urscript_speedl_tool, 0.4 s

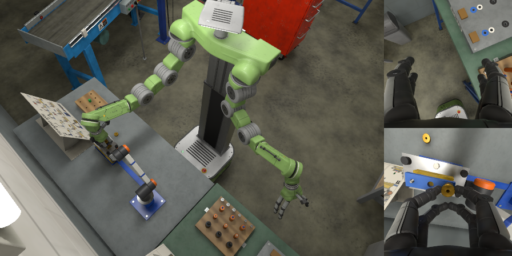R -450 1317 663, 0 100 0, 87 0 -49, 21, tips 19 -18 147, 18 19 147, -18 6 142, -18 -6 142. L 523 1244 298, 23 87 -44, -92 5 -38, 126, tips 18 74 147, 18 -74 147, -18 -74 147, -18 74 147. Base. Camera 1505, 3 86 51, 100 -4 0

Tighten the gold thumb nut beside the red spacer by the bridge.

speedl(in_tool([0.014, -0.034, -0.001, 0.01, -0.01, 2.08]), a=5) # right
rq_move(242) # right
set_thumb([-0.003, -0.001, -0.001]) # right
set_index([0.003, 0.000, -0.001]) # right
set_middle([0.000, 0.000, 0.000]) # right
set_ring([0.000, 0.000, 0.000]) # right
speedl(in_tool([0.000, 0.000, 0.000, 0.00, 0.00, 0.00]), a=5) # left
rq_move(0) # left
set_thumb([0.000, 0.000, 0.000]) # left
set_index([0.000, 0.000, 0.000]) # left
set_middle([0.000, 0.000, 0.000]) # left
set_ring([0.000, 0.000, 0.000]) # left
set_base([0.000, 0.000, 0.000])
